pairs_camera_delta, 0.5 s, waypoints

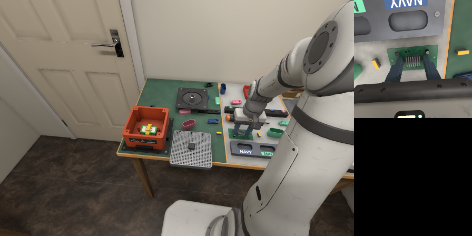R 284 60 701, 0 67 74, -99 -8 7, 42. Base. Head 8 48. Camera 579, 0 -67 -74

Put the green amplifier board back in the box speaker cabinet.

position x=+0 y=+3 z=+3 rotation rx=+0.0 ry=+0.0 rz=+0.0 grip=-8 | base forward=+0 left=+0 turn_left=+0.0
